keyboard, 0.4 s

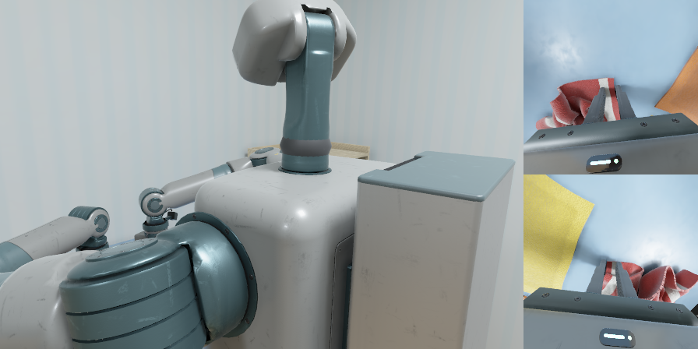R -274 548 942, 6 100 -3, 89 -7 -46, 24. L -374 548 785, 7 100 -2, -94 7 33, 25. Base. Camera 563, 0 22 98, 100 -1 0

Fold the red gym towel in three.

R> d4 s2 x12 L> d4 s1 x13
